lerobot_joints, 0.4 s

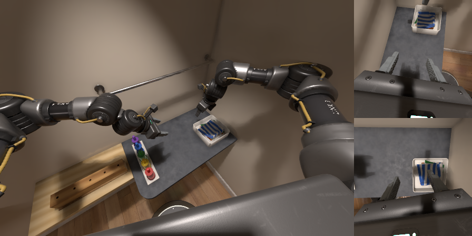R joints 90 39 -95 101 -73 -14 116, 588 -259 268, 30 7 -95, 54 -84 11, 70. L joints 86 23 -97 120 -49 -30 101, 491 -11 295, 36 -55 -75, -92 -35 -18, 70. Torso joints 880. Base. Head -11 49. Camera 126 -15 774, 65 -13 -75, -20 -98 0
{"right_j1.pos": 90.0, "right_j2.pos": 39.5, "right_j3.pos": -95.3, "right_j4.pos": 101.0, "right_j5.pos": -72.7, "right_j6.pos": -14.3, "right_j7.pos": 116.2, "right_grip.pos": 64, "left_j1.pos": 86.3, "left_j2.pos": 23.3, "left_j3.pos": -96.5, "left_j4.pos": 120.2, "left_j5.pos": -48.6, "left_j6.pos": -30.4, "left_j7.pos": 101.4, "left_grip.pos": 64, "t1.pos": 880.5, "forward.pos": 0.0, "left.pos": 0.0, "turn_left.pos": 0.0, "pan.pos": -11.4, "tilt.pos": 48.8}

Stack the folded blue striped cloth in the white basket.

{"right_j1.pos": 90.6, "right_j2.pos": 39.3, "right_j3.pos": -95.9, "right_j4.pos": 101.2, "right_j5.pos": -72.6, "right_j6.pos": -13.9, "right_j7.pos": 116.7, "right_grip.pos": 64, "left_j1.pos": 86.6, "left_j2.pos": 23.1, "left_j3.pos": -96.5, "left_j4.pos": 120.4, "left_j5.pos": -48.9, "left_j6.pos": -30.3, "left_j7.pos": 102.0, "left_grip.pos": 64, "t1.pos": 879.4, "forward.pos": -0.1, "left.pos": 0.0, "turn_left.pos": 0.0, "pan.pos": -11.4, "tilt.pos": 48.8}
